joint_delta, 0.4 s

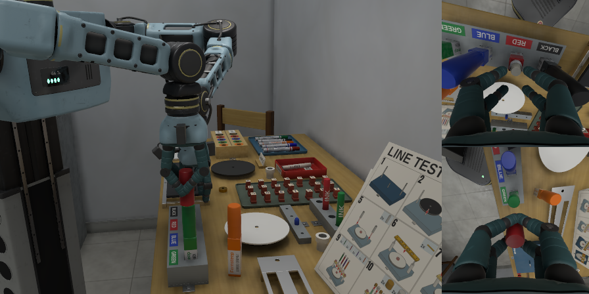R joints 101 25 -108 93 -81 76 -144, 481 -72 214, 0 0 -100, 88 48 0, 0, tips 19 -1 128, 19 7 131, -19 0 127, -19 -6 132. L joints 92 30 -114 110 83 -68 36, 398 81 118, 0 0 -100, -71 70 0, 24, tips 19 20 131, 19 -20 131, -19 -20 131, -19 20 131. Torso joints 773. Base. Camera 865 -627 487, -47 84 -29, 88 48 -2

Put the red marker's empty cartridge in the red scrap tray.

Rt499533471i500452443m500459451r500549438 L500500500500500500500485t500492499i500508500m500507500r500493500 B500500500
